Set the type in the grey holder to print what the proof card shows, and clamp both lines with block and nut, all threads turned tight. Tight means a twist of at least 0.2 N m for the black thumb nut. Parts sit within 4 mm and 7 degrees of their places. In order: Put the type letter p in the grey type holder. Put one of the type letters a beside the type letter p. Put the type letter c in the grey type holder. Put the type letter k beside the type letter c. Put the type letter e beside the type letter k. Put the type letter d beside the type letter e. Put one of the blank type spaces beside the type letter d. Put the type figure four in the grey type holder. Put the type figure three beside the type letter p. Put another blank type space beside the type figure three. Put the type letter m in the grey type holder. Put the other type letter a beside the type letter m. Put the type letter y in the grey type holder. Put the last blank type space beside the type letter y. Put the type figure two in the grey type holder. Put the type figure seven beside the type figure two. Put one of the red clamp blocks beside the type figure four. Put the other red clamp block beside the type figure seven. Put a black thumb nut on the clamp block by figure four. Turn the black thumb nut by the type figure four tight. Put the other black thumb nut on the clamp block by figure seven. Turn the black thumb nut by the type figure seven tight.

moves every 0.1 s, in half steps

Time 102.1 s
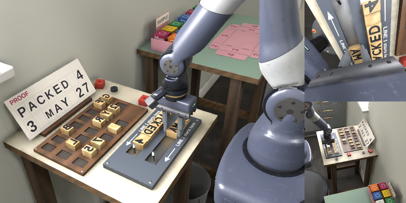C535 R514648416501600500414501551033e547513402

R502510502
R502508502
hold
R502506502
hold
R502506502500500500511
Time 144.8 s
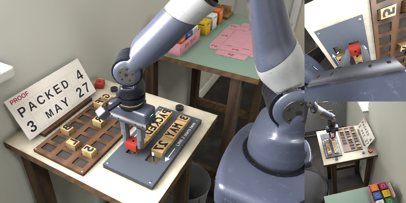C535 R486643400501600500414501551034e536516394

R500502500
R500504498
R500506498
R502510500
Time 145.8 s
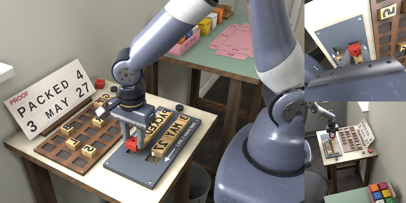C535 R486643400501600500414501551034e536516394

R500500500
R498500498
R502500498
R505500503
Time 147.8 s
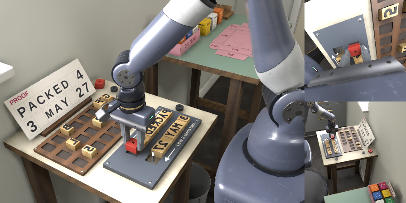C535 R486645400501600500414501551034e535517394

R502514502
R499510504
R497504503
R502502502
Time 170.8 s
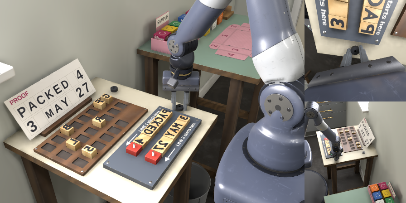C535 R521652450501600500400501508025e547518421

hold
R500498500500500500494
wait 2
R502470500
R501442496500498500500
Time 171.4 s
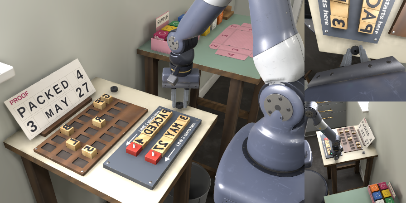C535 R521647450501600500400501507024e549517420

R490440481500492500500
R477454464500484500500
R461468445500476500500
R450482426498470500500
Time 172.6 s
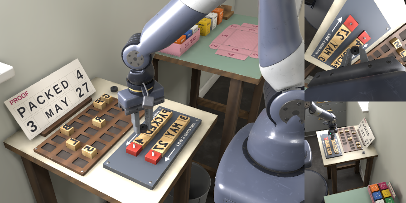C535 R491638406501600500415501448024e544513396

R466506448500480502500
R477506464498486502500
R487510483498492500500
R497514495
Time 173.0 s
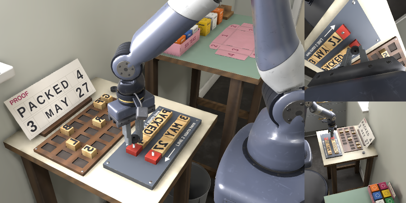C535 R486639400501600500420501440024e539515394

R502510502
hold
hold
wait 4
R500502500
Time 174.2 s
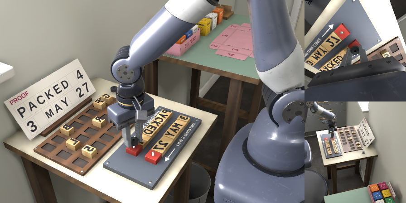C535 R486642400501600500420501440024e537516394

R501502496
R500504498
R502504502500500502500
hold
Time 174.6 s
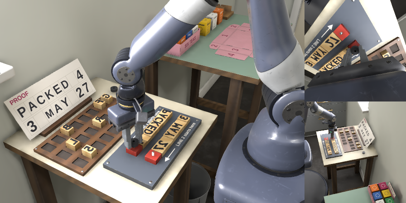C535 R486643400501600500420500440024e536516394

R502500500
hold
hold
R502504500500500500490
R502506500
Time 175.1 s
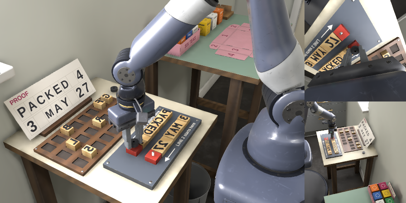C535 R486643400500600500420500440024e536516394

hold
R500502500500508500500
R500502500500544500500
R500502500500584500500
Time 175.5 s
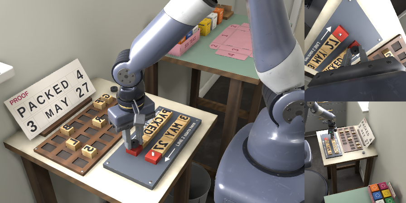C535 R486644400501600500412501452024e535517394

R500502500500604500500
R500502500500608502500
R500502500500608502500
R500502500500608502500
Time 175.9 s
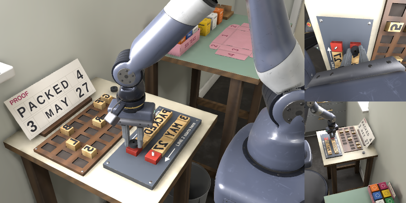C535 R486644400501600500404501529024e535517394

R500502500500608502500
R500500500500608502500
R500500500500606502500
R498500500500606502500
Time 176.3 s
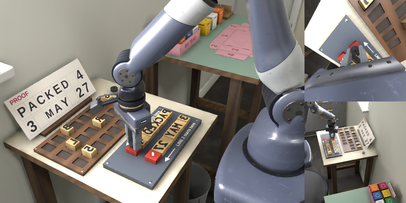C535 R486644400501600500455500589024e536517394

R498500502500608502500
R498500502500608502500
R498500502500606502500
R498500502500606502500
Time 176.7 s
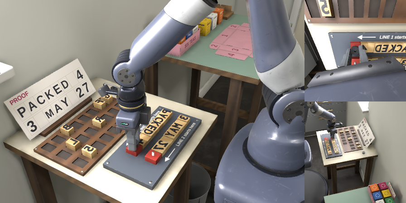C535 R486644400501600500534500594024e535517394

R498500502500608502500
R500500502500606502500
R500500502502606502500
R500500502502606500500
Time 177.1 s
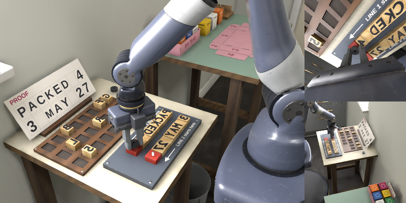C535 R486644400501600500591499541024e535517394

R500500502500608502500
R500500502500608502500
R500500502500606500500
R500500502500606500500
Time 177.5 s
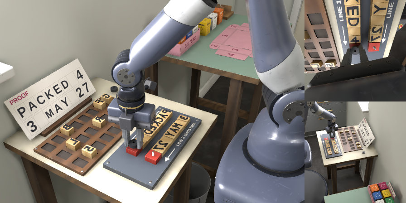C535 R486644400501600500592499461024e535517394

R500500502500606502500
R502500502500606500500
R502500502500604500500
R502500502502600500500
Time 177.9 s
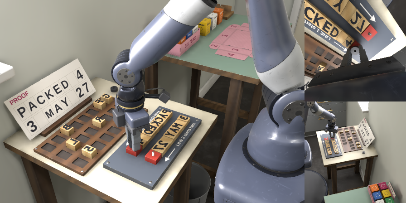C535 R486644400501600500536499407024e535517394

R502500502500562500500
R502500502500522500500
hold
hold
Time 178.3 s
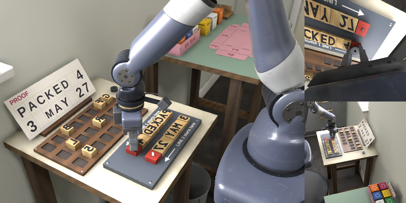C535 R486644400501600500509500400024e535517394

R502500502502492500510
R502500502502480500500
R502500502500444500500
R502500500500408500500
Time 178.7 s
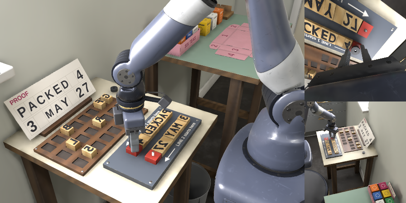C535 R486644400501600500529500404034e535517394

R502498500500392500500
R502498500500392500500
R500500500500392500500
R500500500500390500500
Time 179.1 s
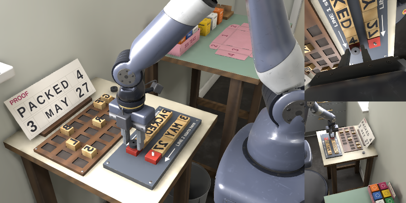C535 R486644400501600500590499456034e535517394

R502498500500390500500
R502498500500388500500
R502500500500390500500
R502500500500390500500
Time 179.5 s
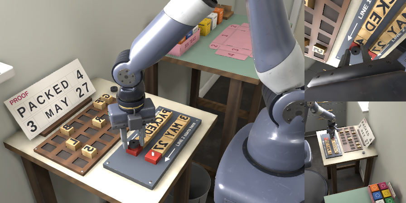C535 R486644400500600500596500528034e535517394

R502498500500390500500
R502498502500390500500
R502500502500390500500
R502500500500390500500
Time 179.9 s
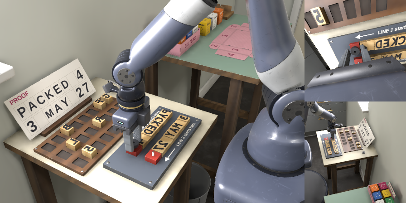C535 R486644400500600500534500594034e535517394

R502500500502390500500
R502498500502390500500
R500498500500390498500
R500498500500390498500
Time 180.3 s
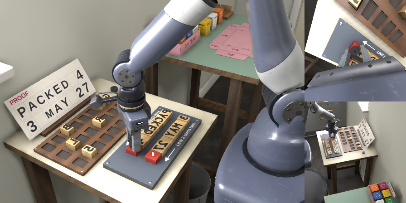C535 R486644400500600500463500593034e535517394

R502500500500390500500
R502500500500390500500
R502500500500390500500
R502498500500390500500
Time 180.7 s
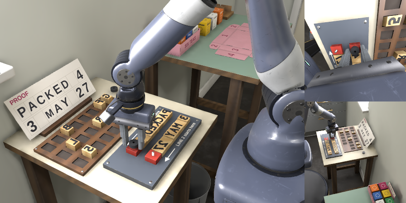C535 R486644400501600500403501524034e535517394

R502498502500392500500
R502500502500390500500
R502500500500390500500
R502498500500398500481
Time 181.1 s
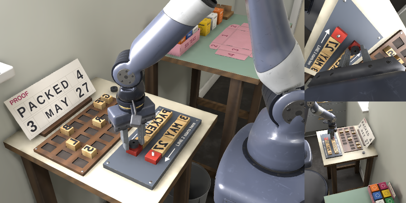C535 R486644400501600500411501454034e535517394

R500498500500442500500
R500500500500496500500
R502500500500552502500
R502500500500592502500
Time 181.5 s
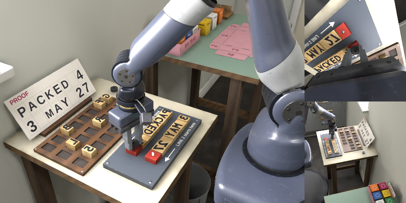C535 R486644400501600500422500437024e535517394

R500500500500608500500
R500500500500608500500
R500500500500610502500
R500500500500610502500
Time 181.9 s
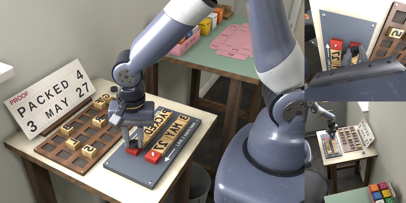C535 R486644400501600500401501515024e535517394

R500500500500610502500
R500500500500610502500
R500500500500610502500
R500500500500608502500
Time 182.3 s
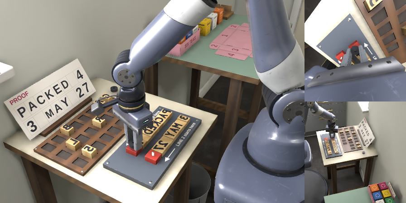C535 R486644400501600500445501584024e535517394

R498500502500610502500
R498498502500612502500
R498498502500610502500
R498498502502608502500
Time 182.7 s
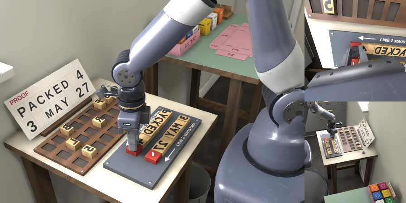C535 R486644400501600500515500599024e535517394

R498498502502610502500
R500498502502610502500
R500498502502610502500
R500498502500610502500
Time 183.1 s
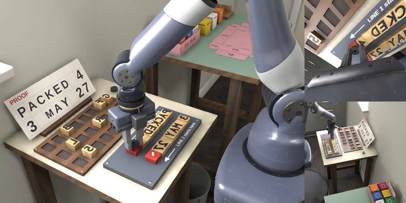C535 R486644400501600500589499546024e535517394

R500498502500610500500
R500498502500610500500
R500498502500610502500
R500498502502610500500
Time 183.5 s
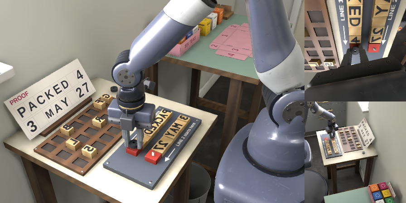C535 R486644400501600500594499465024e535517394

R500498502500610500500
R502498502500610502500
R502498502502610502500
R502498502500602500500
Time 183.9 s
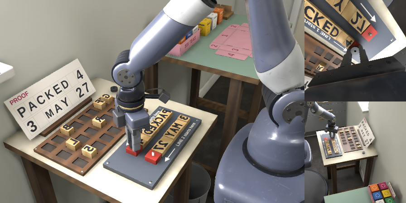C535 R486644400501600500537500407024e535517394

R502498502500564500500
R502498502502522500500
hold
hold
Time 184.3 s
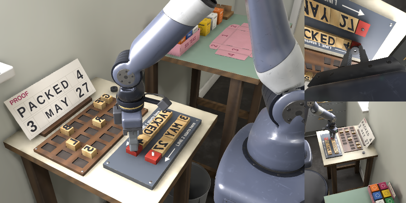C535 R486644400501600500509500400024e535517394

R502498502500494500510
R502498502500480500500
R502498502502444500500
R502498500502408500500
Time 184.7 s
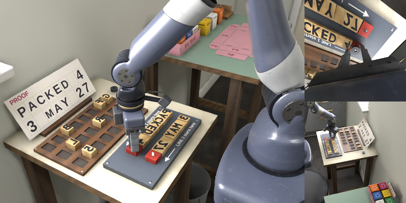C535 R486644400501600500530500404034e535517394

R502500498500394500500
R502500500500392500500
R502500500500390500500
R502498500500388500500
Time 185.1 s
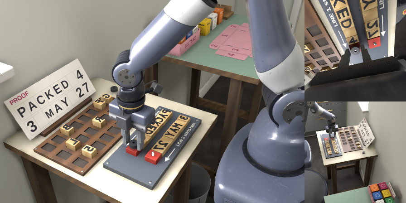C535 R486644400500600500590500457034e535517394

R502498500500390500500
R502500502500392500500
R502500502500392498500
R500498500500390498500
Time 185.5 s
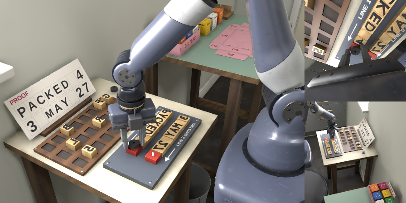C535 R486644400501600500593499538034e535517394

R500498500500390500500
R502500500500390500500
R502500500500390500500
R502500500500390500500
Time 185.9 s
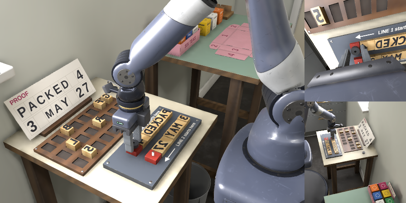C535 R486644400501600500543500590034e535517394

R502498500500390500500
R502498500500390500500
R502498500500390500500
R502500502500390500500
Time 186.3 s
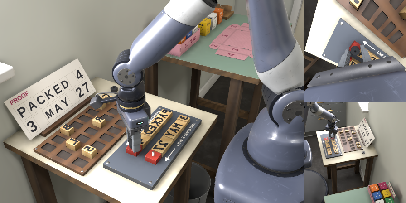C535 R486644400500600500453500588034e535517394

R502500502500390500500
R500500500502390500500
R500498500502390500500
R502498500500392498500
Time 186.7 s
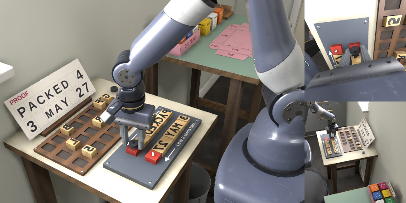C535 R486644400500600500406500533034e535517394

R502498500500392500500
R502500500500390500500
R502500500500390500500
R502500500500400500481
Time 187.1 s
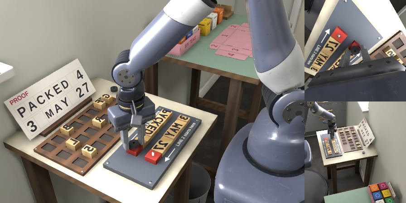C535 R486644400501600500417501444034e535517394

R502498500500444500500
R502498502500496500500
R500498502500550500500
R500498502500592500500
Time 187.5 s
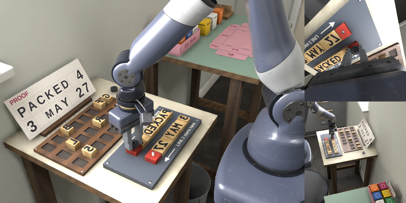C535 R486644400501600500422501437024e535517394

R500498500500608502500
R500498500500612502500
R500498500500610502500
R500498502500610502500
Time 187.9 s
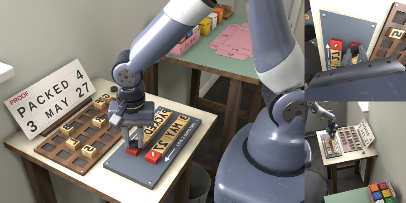C535 R486644400501600500401501515024e535517394

R500498502500610502500
R500498502500612502500
R500498502500608502500
R500498502500608502500
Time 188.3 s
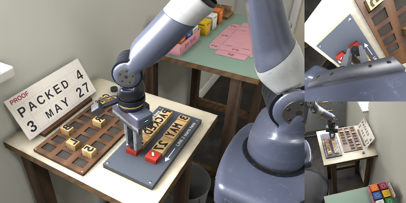C535 R486644400501600500436501577024e535517394

R500498502502612500500
R500498502502612500500
R500498502500608502500
R500498502502610502500
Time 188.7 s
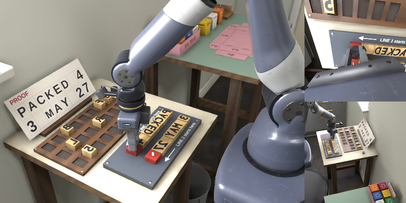C535 R486644400501600500515500599024e535517394

R500498502502612502500
R500498502500610502500
R500498502500610502500
R500498502500610500500
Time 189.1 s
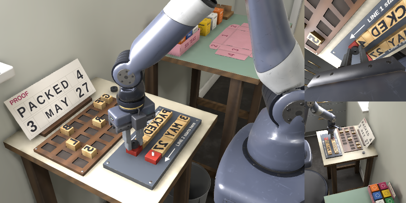C535 R486644400501600500589499546024e535517394

R500498502502610500500
R500498502502610500500
R500498502500608502500
R500498502500608502500
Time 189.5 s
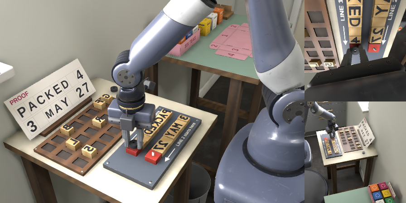C535 R486644400501600500594499465024e535517394

R500496502500610500500
R500496502500610500500
R500496502502610500500
R500496502502604500500
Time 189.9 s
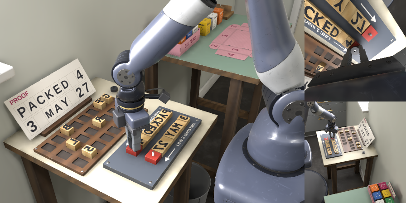C535 R486644400501600500547499412024e535517394

R500496502500564502500
hold
hold
R500496502502494500510
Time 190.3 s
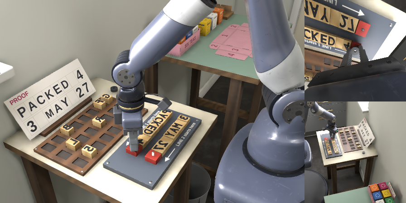C535 R486644400501600500509500400024e535517394

R500496502502480500500
R502498500500444500500
R504500501500408500500
R502500500500394500500
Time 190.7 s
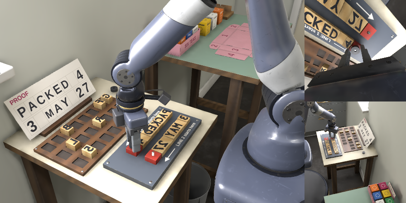C535 R486644400501600500547500412034e535517394

R502498500500390500500
R502498500500388500500
R502500500500388500500
R502500500500390500500
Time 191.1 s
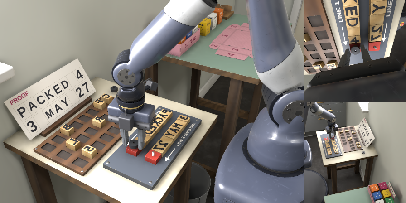C535 R486644400500600500597500476034e535517394

R502500500500390500500
R502498502500390500500
R502498502500390498500
R502498500500390498500
